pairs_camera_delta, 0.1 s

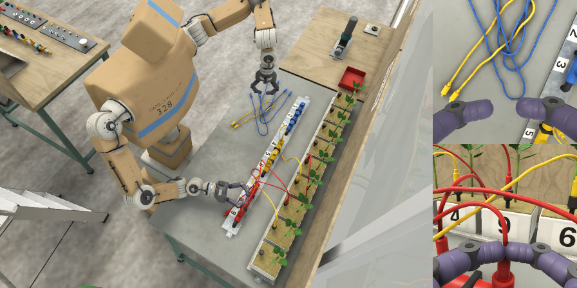R 140 221 1218, 98 17 -8, -19 84 -51, 0, tips 0 -7 131, 0 7 132. L 223 -235 1374, 5 55 83, 98 13 -15, 18, tips 0 17 130, 0 -17 130. Base. Camera 2083, 0 -52 -85

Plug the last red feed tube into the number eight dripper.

R: position x=+0 y=-1 z=-1 rotation rx=-0.1 ry=-0.3 rz=+0.2 thumb thumb_x=+0 thumb_y=+27 thumb_z=-26 index index_x=+0 index_y=-38 index_z=-43 | L: position x=+0 y=+0 z=+0 rotation rx=+0.1 ry=+0.0 rz=+0.0 grip=-1 thumb thumb_x=+0 thumb_y=+0 thumb_z=+0 index index_x=+0 index_y=+0 index_z=+0
